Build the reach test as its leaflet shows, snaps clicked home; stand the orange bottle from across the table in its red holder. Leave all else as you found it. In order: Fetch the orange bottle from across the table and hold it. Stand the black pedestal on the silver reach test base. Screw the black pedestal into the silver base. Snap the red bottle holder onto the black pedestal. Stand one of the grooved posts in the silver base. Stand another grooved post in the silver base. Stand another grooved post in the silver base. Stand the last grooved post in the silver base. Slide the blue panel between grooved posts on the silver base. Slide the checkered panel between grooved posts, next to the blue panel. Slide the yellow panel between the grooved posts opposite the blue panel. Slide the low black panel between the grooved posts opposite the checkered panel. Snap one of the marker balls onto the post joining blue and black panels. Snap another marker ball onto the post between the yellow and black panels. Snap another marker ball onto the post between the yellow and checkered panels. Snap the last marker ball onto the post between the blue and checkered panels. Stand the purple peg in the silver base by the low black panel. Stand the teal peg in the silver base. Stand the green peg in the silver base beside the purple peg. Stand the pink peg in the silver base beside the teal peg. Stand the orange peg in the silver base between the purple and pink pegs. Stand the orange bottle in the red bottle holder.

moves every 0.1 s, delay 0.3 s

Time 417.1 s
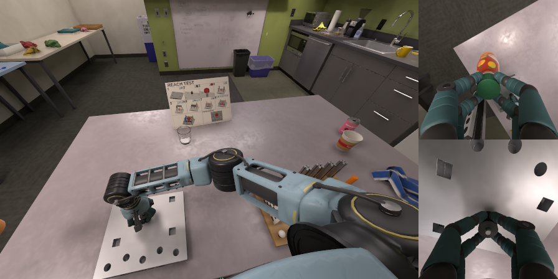C545 R437658297500600500413500451002t519491629i519510629m481510630r481489629e513589304 L347575274500600500528500596016t519516630i519484630m481487630r481512630e378545208

R502498499500498500500t499489501i500510501m500509501r500491501 Li505536476m506528484r506471483
R502499499500489500500t499489501i500510501m500510501r500490501 Li505536476m506528484r506471483
R502499499500469500500t500493501i500509501m500509501r500491501 Li505536475m506528484r506471482
R501499499500449500500t500498501i500503501m500504501r500497501 Li505536475m506528484r506471482
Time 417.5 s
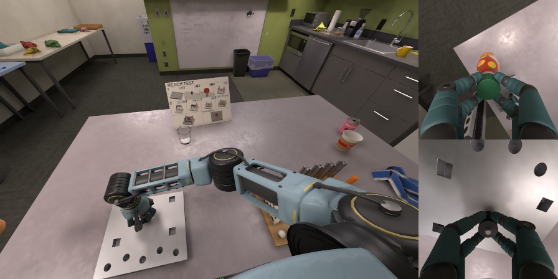C545 R437658297500600500413500450008t519488630i519512630m481512630r481488630e513589304 L347575274500600500528500596016t519516630i519484630m481487630r481512630e378545208

R501499500500434500500m500501500 Li505536476m506528484r506471483
R501499500500428500500t500501500i500499500m500499500r500501500 Li505536476m506528484r506471483
R502499500500425500500 Li505536476m506528484r506471483
R502499499500424500500 Li505536475m506528484r506471482
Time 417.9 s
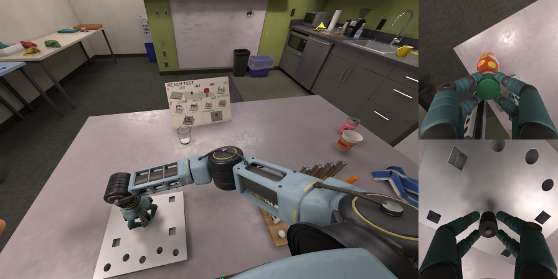C545 R437658297500600500434500425026t519479631i519521631m481521631r481479631e513588304 L347575274500600500528500596016t519516630i519484630m481487630r481512630e378545208

R502499499500424500500 Li505536475m506528484r506471482
R502499499500424500500 Li505536476m506528484r506471483
R502499499500424500500 Li505536476m506528484r506471483
R502499500500424501500 Li505536476m506528484r506471483
